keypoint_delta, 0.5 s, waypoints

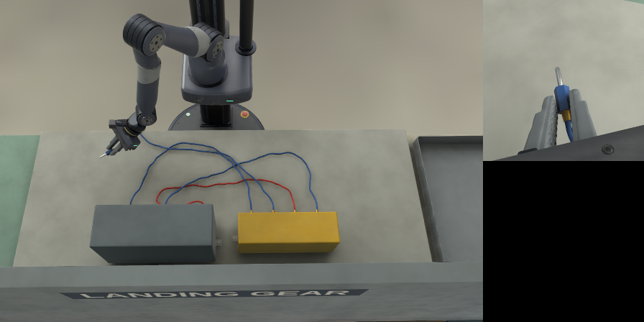R -474 1463 747, -67 67 -30, -54 -17 82, 16. Base. Camera 1547, 1 90 43, 100 -1 0

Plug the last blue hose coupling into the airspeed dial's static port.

R637497450550501457554503413 B500500500
